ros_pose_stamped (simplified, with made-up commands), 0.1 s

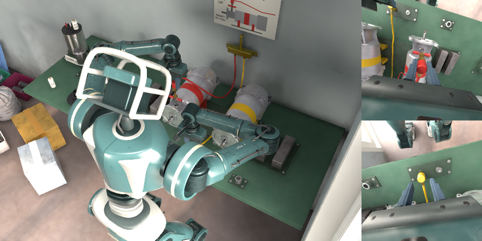R 308 -40 102, 0 0 -100, -7 100 0, 42. L 433 134 272, -1 0 -100, -6 100 0, 23. Base. Camera -449 -602 1328, 52 42 -75, 58 -81 -6
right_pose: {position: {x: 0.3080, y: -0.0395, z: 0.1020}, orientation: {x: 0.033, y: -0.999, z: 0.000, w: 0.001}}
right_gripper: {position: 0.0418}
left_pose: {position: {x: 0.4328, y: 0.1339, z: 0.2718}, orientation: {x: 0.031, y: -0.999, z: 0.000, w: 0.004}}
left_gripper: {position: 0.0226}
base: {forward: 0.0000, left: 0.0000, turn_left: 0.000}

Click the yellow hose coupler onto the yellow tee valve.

right_pose: {position: {x: 0.3080, y: -0.0396, z: 0.0990}, orientation: {x: 0.022, y: -1.000, z: -0.002, w: 0.002}}
left_pose: {position: {x: 0.4326, y: 0.1334, z: 0.2721}, orientation: {x: 0.032, y: -0.999, z: 0.000, w: 0.003}}
left_gripper: {position: 0.0000}
base: {forward: -0.0001, left: 0.0001, turn_left: 0.000}
